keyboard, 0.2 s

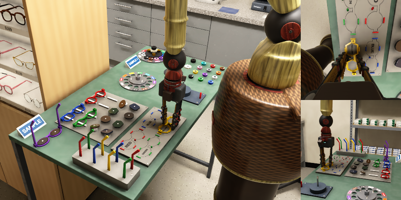R 103 733 945, 1 100 0, -87 1 50, 33. Base. Camera 754, 2 55 83, 100 -3 0

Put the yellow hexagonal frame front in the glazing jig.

> z15
